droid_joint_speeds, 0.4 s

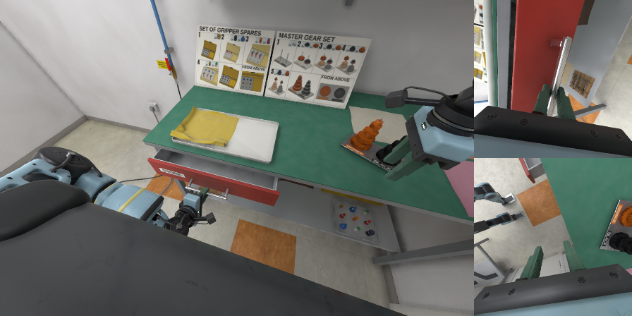R joints 118 50 -76 107 95 -104 -22, 483 -249 1018, 0 0 -100, 99 -17 0, 41. L joints 84 48 -124 123 -29 -82 29, 420 226 726, 88 -1 -48, -48 0 -88, 16. Torso joints 407. Base. Head 17 52. Camera 186 22 1306, 59 18 -78, 30 -96 0

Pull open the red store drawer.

[0.00, 0.00, 0.00, 0.00, 0.00, 0.00, 0.00, 0.63, -0.11, 0.03, -0.03, 0.11, -0.12, -0.13, -0.02, 1.00, 0.000, 0.000, 0.000, 0.000, 0.00, 0.00]
